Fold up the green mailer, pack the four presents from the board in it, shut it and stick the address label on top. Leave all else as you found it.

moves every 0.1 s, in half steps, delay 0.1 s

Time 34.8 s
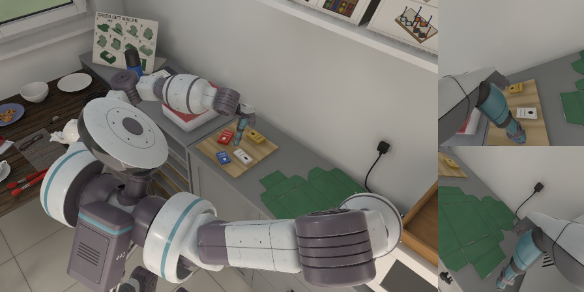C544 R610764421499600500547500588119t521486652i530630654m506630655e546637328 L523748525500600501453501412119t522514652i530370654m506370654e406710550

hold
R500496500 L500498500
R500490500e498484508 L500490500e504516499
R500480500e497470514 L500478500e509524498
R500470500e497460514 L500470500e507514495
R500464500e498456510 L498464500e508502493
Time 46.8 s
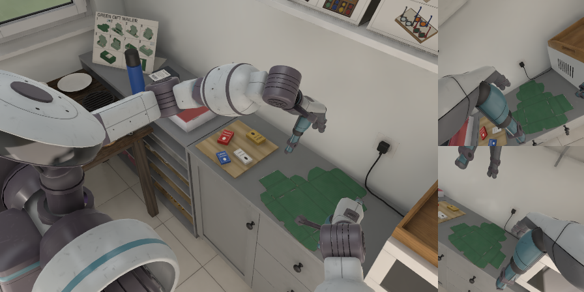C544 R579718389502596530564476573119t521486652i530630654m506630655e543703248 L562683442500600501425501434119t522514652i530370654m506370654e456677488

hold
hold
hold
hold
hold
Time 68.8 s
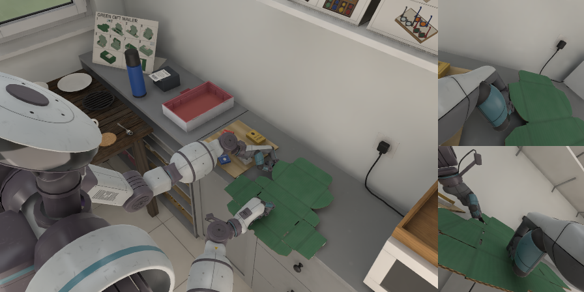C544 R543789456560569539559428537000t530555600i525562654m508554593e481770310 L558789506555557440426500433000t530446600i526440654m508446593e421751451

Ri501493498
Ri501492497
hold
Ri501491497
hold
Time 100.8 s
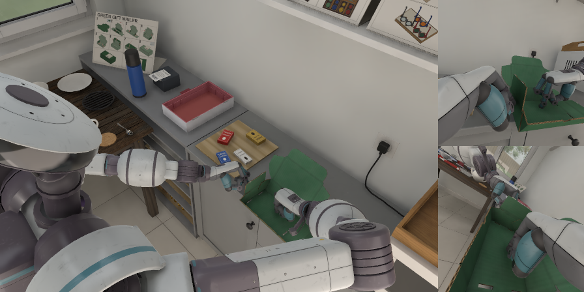C544 R553789457486595529454468583000t530554600i526559653m508554593e570667342 L525779477568566469435536433000t529446600i526439654m508446593e359736474

L435528521498500490500
Ri500497499 L435534516496500486500
L457530508498500490500i500499500
Ri500498499
L503504503498500499500
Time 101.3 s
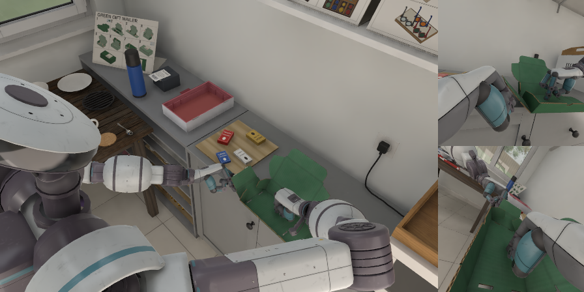C544 R553789457486595529454468583000t530554600i526560654m508554593e570667342 L511785481573560468438540433000t529446600i526441653m508446593e346739465

hold
R495522496i500497499 L496502499500500500500
R495490496496502499500 L473492488508504499500
R494454495497506500500 L453480478515506497500
R502426491502510501500i500499500 L457472477518510497500
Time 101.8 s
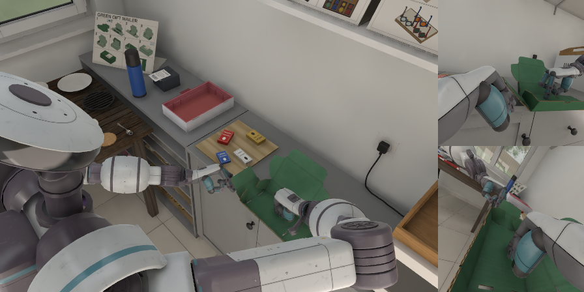C544 R552787457486595528455469584000t530553600i526558653m508554593e570666341 L508784479573561469437543435000t529446600i526441653m508446593e343739464

R507430482502516504500i500501500 L477472475520516498500
R512458473504522508500 L496476481520520501500
R517476470505528512500i500501500 L507478485519520503500
R521484466507530514500i500499500 L510476488520522504500
R521482463507532514500 L510476485521524502500
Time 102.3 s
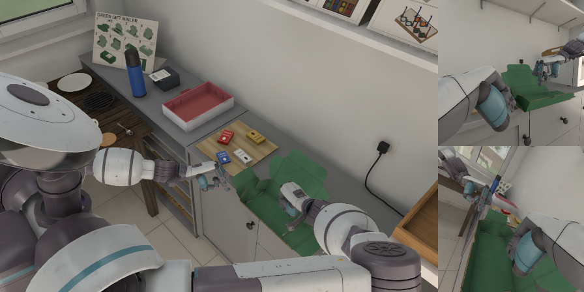C544 R556772452486593533474464590000t530554600i526559653m508554593e574660325 L504776474569566471429554454000t529446600i526441653m508446593e338730470

R519484461505532512500i500500501 L510476485521524502500
R521488463502532513500i500501500 L513478485520524504500
R524494468500532513500 L517480486517524504500
R526502472495530512500 L522484487517524504500
R526506475493530512500i500501500 L523488488517526504500
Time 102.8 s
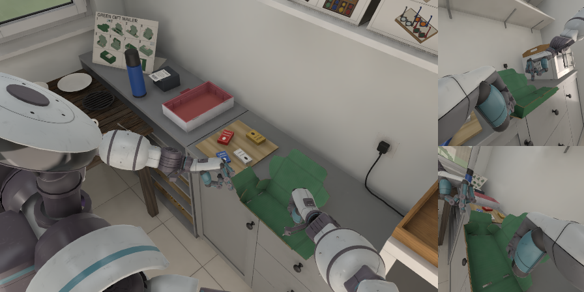C544 R562767443486591539506462592000t530554600i526559653m508554593e573671300 L508770470561574471421558482000t529446600i526441653m508446593e345714486

R525502477490530512500 L525488489516526506500e554440551
R523504475490530512500 L525490489518524507500e555442546
R526504475490530512500 L524488487518526507500e559442545
R526508472490530512500 L524488487518526507500
R528504476490530512500 L529488488518526507500
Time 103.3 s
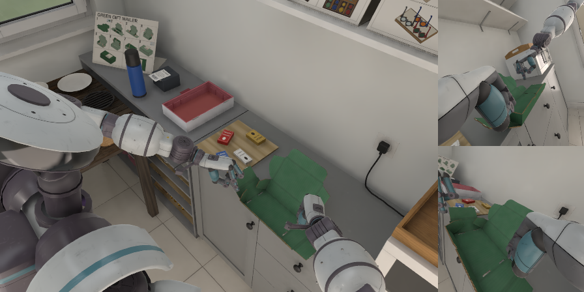C544 R569768436486593534535473590000t530554600i526559653m508554593e570678290 L514766467551581471417555510000t529446600i526441653m508446593e359700499

R527510484486530514500 L534492487516526509500
R528514492483526514500 L542498488517526511500
R530516499481526516500 L546500492517526511500
R531518500481526516500 L549500492517526511500
R531518497481524516500 L546502489515524513500
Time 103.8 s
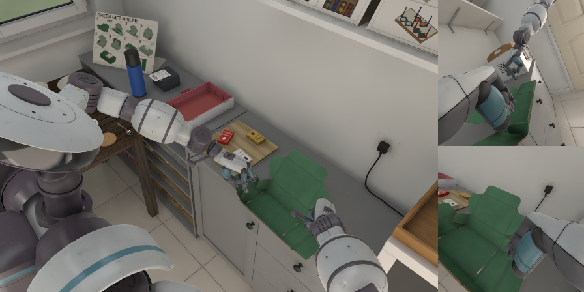C544 R577771433480595525560492580000t530554600i526559653m508554593e570679289 L524765464538589474420546538000t529446600i526441653m508446593e380685507

R532514496481524516500 L546502489515522513500
R529514496481526516500 L550506490515520510500
R529516496483526514500 L557512491512516507500
R531518497483524514500 L565524492508512506500
R531518497481524516500 L569536493506508505500
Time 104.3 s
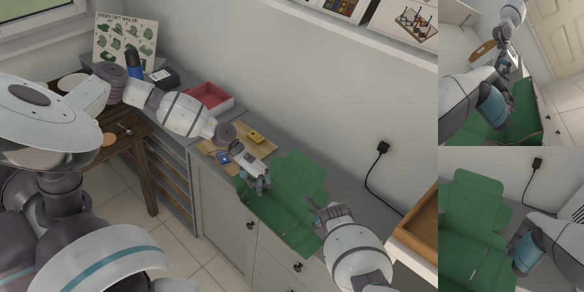C544 R584775431470594516576513563000t530554600i526559653m508554593e571678297 L537767461526594479425533557000t529446600i526441653m508446593e404675508

R531516497481526516500 L564552496
R530514499483524514500e502494541 L551560498
R520510498487516510500 L527544499
L510516501
hold
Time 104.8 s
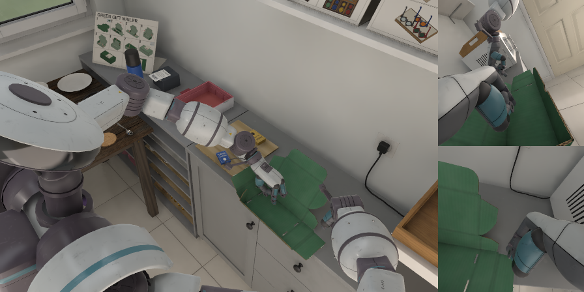C544 R591778431461592509584531545000t530554600i526559653m508554593e572677306 L550779461524595480426531560000t529446600i526441653m508446593e421684502

hold
hold
hold
L500502500
L498500499
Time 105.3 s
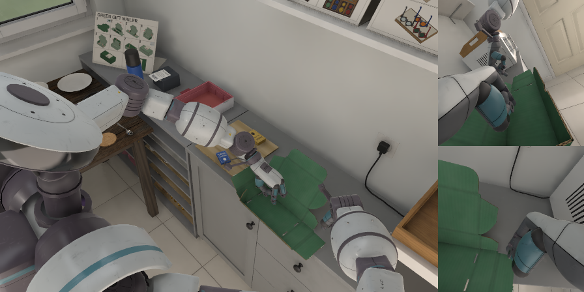C544 R591778430461592509584531545000t530554600i526559653m508554593e572677306 L550779461524595481426531559000t529446600i526441653m508446593e421684502

R500500500 L498498499
hold
R500502500
hold
L500512500
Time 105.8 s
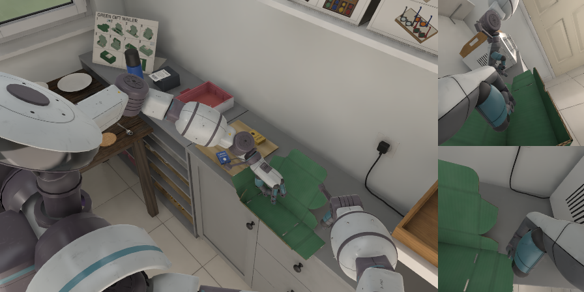C544 R591778430461592509584531545000t530554600i526559653m508554593e572677307 L550779461524595481426531559000t529446600i526441653m508446593e421684502

L498536499
L498552499
L500546500
L500534500
L500534500
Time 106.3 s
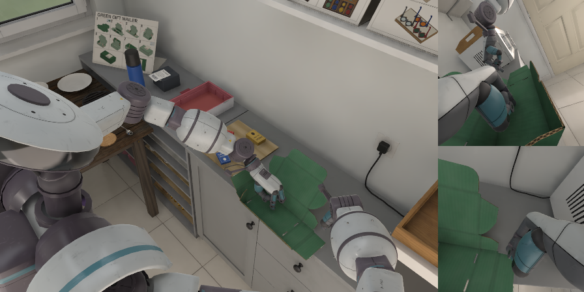C544 R591778431461592509584531545000t530554600i526559653m508554593e572677307 L550788461524595481426531559000t529446600i526441653m508446593e421690500

L498530499
L497532497i499497501
hold
hold
hold
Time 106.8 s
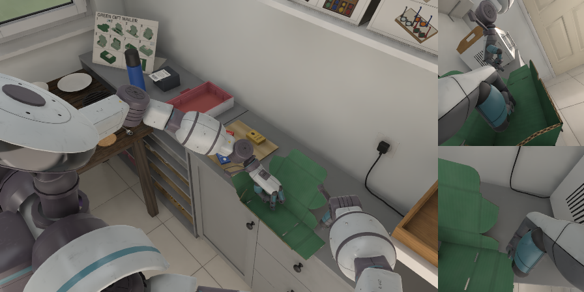C544 R590779430461592509584531545000t530554600i526559653m508554593e572677307 L550789461525595480426532559000t529446600i526440654m508446593e421693499

R505498504e500510494
Re493530486
Re489548483 L500532497
Re486554480
Re483558483
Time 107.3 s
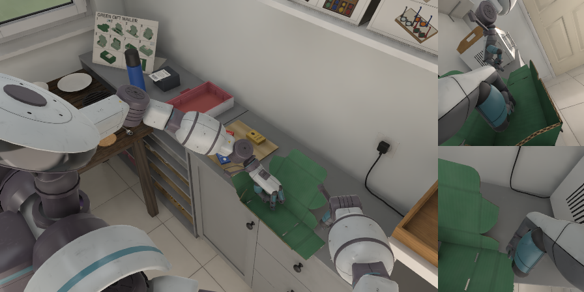C544 R590778430461592509584531545000t530554600i526559653m508554593e571683305 L550789461525595480426532559000t529446600i526440654m508446593e421693499

Re482556485
Re479556488
R503502503e476558491
Re475558495
Re474558497
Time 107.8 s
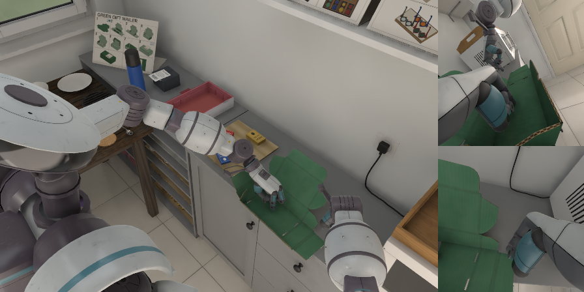C544 R590778430461592509584531545000t530554600i526559653m508554593e565699301 L550789461525595480426532559000t529446600i526440654m508446593e421693499

Re472558500
Re469558503
R503502505e468558507
R502504504e467558509
Re464558512
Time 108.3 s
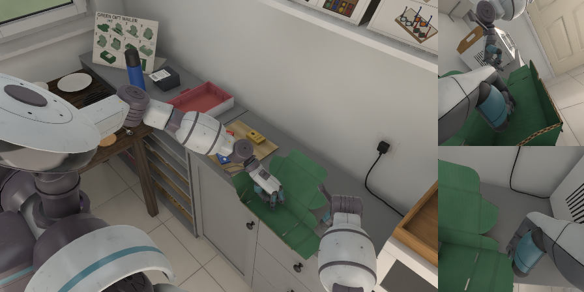C544 R590778430461592509584531545000t530554600i526559653m508554593e557714302 L550789461525595480426532559000t529446600i526440654m508446593e421693499

Re462558515
Re459558521
R502504504498498499500e457556524
Re456554528
Re453554531
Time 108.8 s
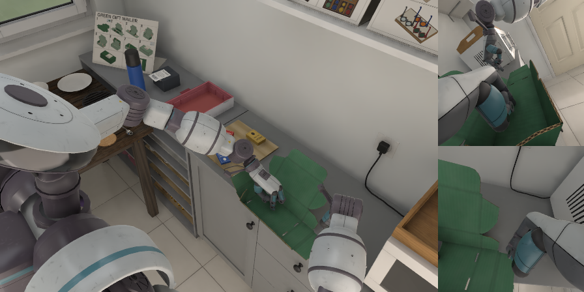C544 R590778430461592509584531546000t530554600i526559653m508554593e547730306 L550789461525595480426532559000t529446600i526440654m508446593e421693499

Re450552534
Re449550538
Re448546543
Re447544547
Re447540550 Li500497500
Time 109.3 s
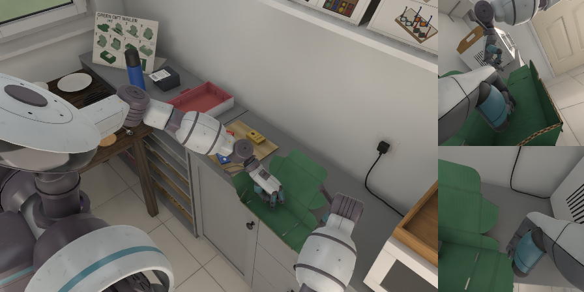C544 R591778430461592509584531546000t530554600i526559653m508554593e534743315 L550789461525595480426532559000t529446600i526440654m508446593e421693499

Re449534551
hold
hold
Li499496501
hold
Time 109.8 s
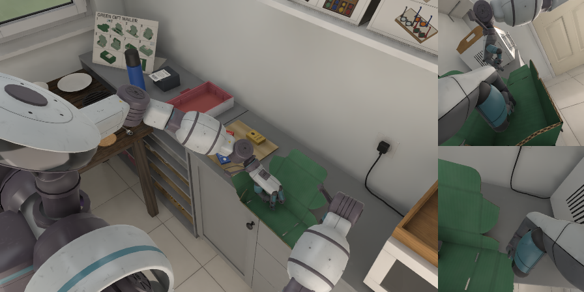C544 R591778430462592509584531545000t530554600i526559653m508554593e524750324 L550789461525595480426532559000t529447600i526441653m508446593e421693499

R502504504 Li499495501
R503506505499500502500 Li499494501
R514516517497502510500 Li499493501
R528526532495504519500
R533532541492506525500 Li499493501
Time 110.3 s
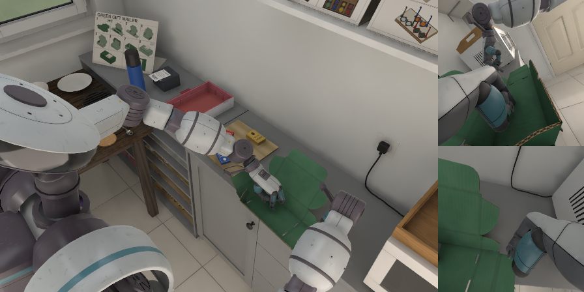C544 R592780432457590508583535544000t530554600i526559653m508554593e525749326 L550789461525595480426532559000t529447600i526440654m508446593e421693499

R530534541492506525500 Li499492502
R505530538500504518500
R476526532510502513500 Li498491502
R460518516512502510500
R462502502510502506500 Li498490502
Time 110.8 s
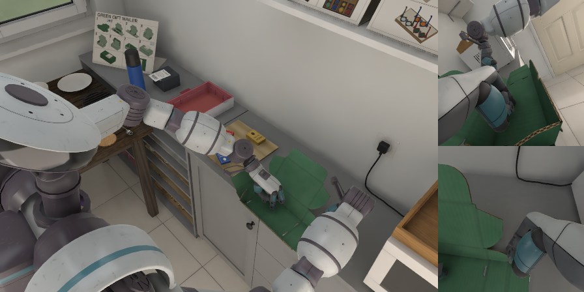C544 R591786442441580510576550542000t530554600i526559653m508554593e529743340 L550789461525595480426532559000t529446600i526440654m508446593e421693499

R465494489511504496500 Li498490502
R467490480512506486500
R463490479511510478500i499502501 Li498489502
R460490485513512475500 Li498489502
R455494494516510474500 Li498489502
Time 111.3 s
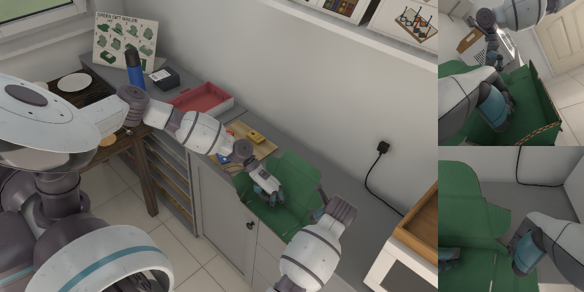C544 R581783438452585522583536542000t530554600i526560654m508554593e518753330 L549789461525595480426532559000t529446600i526439654m508446593e421693499

R455498501517506477500i500499500 Li498488502
R457506508518496481500
R462510515521488484500i500498499 Li498488502
R470514517525488482500 Li498488502
R477516518528492479500i500497499
